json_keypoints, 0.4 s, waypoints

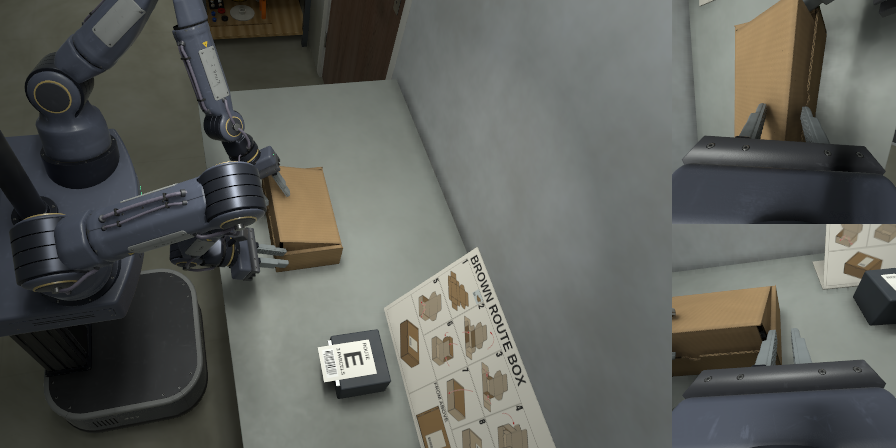R 472 -138 96, 89 -1 -45, -1 -100 -1, 20. L 484 22 119, 47 -31 -83, -87 0 -49, 49. Base. Camera 341 -722 1177, 21 51 -84, 97 -22 12
{"right": {"points": [365.5, -137.5, 150.6, 472.7, -118.2, 96.5, 472.3, -157.9, 96.1]}, "left": {"points": [428.4, 59.1, 218.3, 454.1, 22.2, 101.8, 514.3, 22.0, 135.6]}, "base": [0.0, 0.0, 0.000]}

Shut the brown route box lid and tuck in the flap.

{"right": {"points": [365.6, -137.3, 147.3, 471.7, -118.2, 90.9, 471.4, -158.2, 90.8]}, "left": {"points": [450.1, 59.4, 216.2, 449.9, 20.9, 97.8, 513.6, 20.9, 116.2]}, "base": [0.0, 0.1, 0.000]}
